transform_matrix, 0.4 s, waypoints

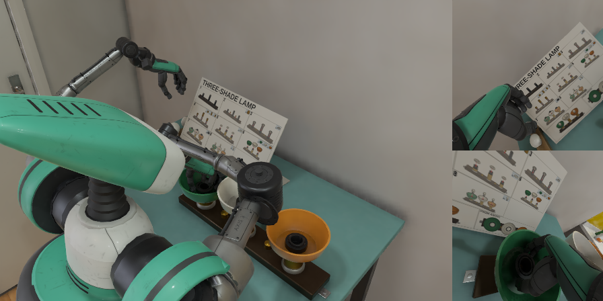R 417 159 97, -1 -1 -100, 85 -52 0, 53, tips 16 12 124, 24 79 126, 6 80 125, -10 43 56, -22 42 51. L 538 430 273, 15 -3 -99, -96 25 -15, 27, tips 15 -25 125, 21 -68 125, 4 -67 125, -13 -68 122, -27 -71 109. Base. Camera -137 -504 823, 57 59 -57, 71 -70 -1
right matrix: 0.524 0.852 -0.009 0.417 0.852 -0.524 -0.006 0.159 -0.010 -0.004 -1.000 0.097; gripper: 0.053; thumb: 0.016 0.012 0.124; index: 0.024 0.079 0.126; middle: 0.006 0.080 0.125; ring: -0.010 0.043 0.056; little: -0.022 0.042 0.051
left matrix: -0.256 -0.956 0.145 0.538 -0.967 0.254 -0.031 0.430 -0.007 -0.149 -0.989 0.273; gripper: 0.027; thumb: 0.015 -0.025 0.125; index: 0.021 -0.068 0.125; middle: 0.004 -0.067 0.125; ring: -0.013 -0.068 0.122; little: -0.027 -0.071 0.109
base: 0.000 0.000 0.000

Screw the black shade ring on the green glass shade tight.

right matrix: -0.283 0.959 -0.005 0.417 0.959 0.283 -0.002 0.158 -0.001 -0.005 -1.000 0.096; gripper: 0.069; thumb: 0.015 0.005 0.124; index: 0.023 0.089 0.126; middle: 0.006 0.088 0.125; ring: -0.010 0.041 0.063; little: -0.021 0.040 0.057
left matrix: -0.256 -0.956 0.145 0.538 -0.967 0.254 -0.030 0.430 -0.008 -0.148 -0.989 0.273; thumb: 0.015 -0.025 0.124; index: 0.021 -0.069 0.125; ring: -0.013 -0.069 0.122; little: -0.027 -0.070 0.109
